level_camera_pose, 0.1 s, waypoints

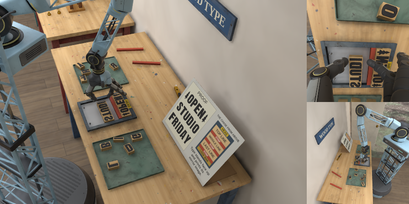R -209 1209 1241, 2 100 2, 92 -3 38, 53, tips 0 -40 176, 30 113 166, 0 37 178, -30 118 163. Base. Camera 2139, 4 71 71, 100 -5 0
R448802560502600502592497538053t500500500i500500500m500500500r500500500 B500500500

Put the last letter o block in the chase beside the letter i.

R450800571503600501591497540056i500509492m500501500r500506495
